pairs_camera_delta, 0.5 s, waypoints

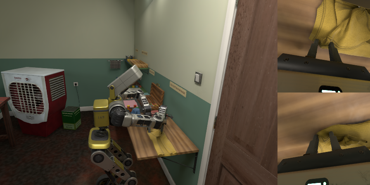R 206 346 1566, -9 97 24, 21 26 -94, 32. L 92 346 1544, 7 96 27, 21 25 -94, 31. Base. Camera 1570, 3 -95 -31

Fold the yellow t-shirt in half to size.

R: position x=+0 y=+8 z=+1 rotation rx=+0.1 ry=-0.2 rz=+0.6 grip=-10 | L: position x=+1 y=+5 z=+2 rotation rx=-0.1 ry=+0.0 rz=+0.0 grip=-7 | base forward=+0 left=+0 turn_left=+0.0
